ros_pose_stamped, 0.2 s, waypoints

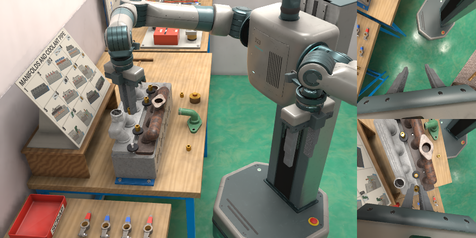R 631 -90 250, -1 -1 -100, -47 88 0, 16. L 354 404 288, 0 0 -100, -100 2 0, 58. Base. Camera 955 901 970, -36 -71 -60, -88 48 -4
right_pose: {position: {x: 0.6313, y: -0.0901, z: 0.2496}, orientation: {x: 0.244, y: -0.970, z: 0.002, w: 0.008}}
right_gripper: {position: 0.0164}
left_pose: {position: {x: 0.3545, y: 0.4038, z: 0.2884}, orientation: {x: -0.701, y: 0.713, z: -0.001, w: 0.001}}
left_gripper: {position: 0.0577}
base: {forward: 0.0000, left: 0.0000, turn_left: 0.000}

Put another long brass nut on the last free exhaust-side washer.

right_pose: {position: {x: 0.6577, y: -0.0370, z: 0.2166}, orientation: {x: 0.324, y: -0.946, z: 0.003, w: 0.000}}
right_gripper: {position: 0.0000}
left_pose: {position: {x: 0.3544, y: 0.4038, z: 0.2883}, orientation: {x: -0.701, y: 0.713, z: -0.001, w: 0.000}}
base: {forward: -0.0001, left: 0.0000, turn_left: 0.000}
